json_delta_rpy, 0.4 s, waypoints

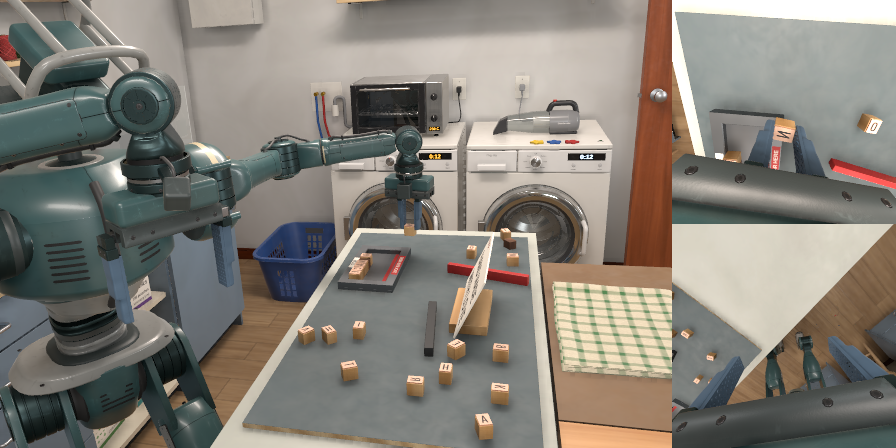R 479 -44 1174, 0 0 -100, 0 -100 0, 110. L 78 742 948, -1 1 -100, 91 42 0, 25. Base. Camera 1075 -293 1456, -74 59 -33, 64 76 -7

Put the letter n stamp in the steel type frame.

{"right": {"position": {"x": -0.1, "y": -0.1, "z": 0.0}}, "left": {"position": {"x": -36.5, "y": -86.9, "z": -8.0}, "rotation": {"roll": -0.8, "pitch": 0.0, "yaw": 7.4}, "grip": 0.17}, "base": {"forward": -0.2, "left": 0.1, "turn_left": 0.0}}
